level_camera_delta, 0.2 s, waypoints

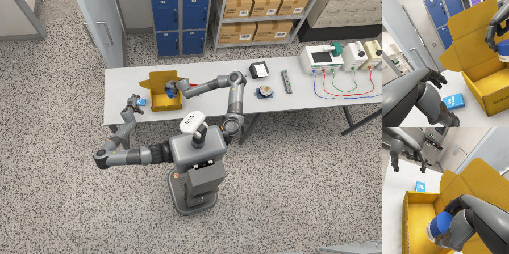R -94 1577 911, 0 100 -1, -78 0 63, 49, tips 18 14 123, 27 80 125, 6 79 125, -14 43 57. L -325 1605 827, 20 94 29, 19 25 -95, 78, tips 17 0 124, 28 -95 125, 6 -95 125, -13 -41 66. Base. Camera 2639, 3 93 38, 100 -3 0

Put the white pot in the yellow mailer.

R501499499500500500486t505543485i499477496m500479493r500500500 L468545567468520526502t500502500i500499500m500500500r500500500 B500500500
